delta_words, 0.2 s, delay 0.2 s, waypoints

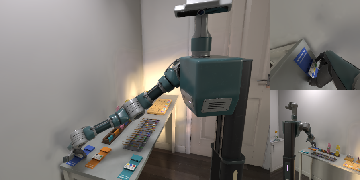R -355 610 860, 23 86 44, -88 0 47, 36, tips 15 12 124, 15 82 126, 6 43 75, -10 41 66, -22 39 59. Base. Camera 625, -1 26 97, 100 5 0

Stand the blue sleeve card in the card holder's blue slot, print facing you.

R up 1 away 1 cw 1 tipleft 1 close 16t500506499i500494499m500500495r500500495l501501498 B500500500
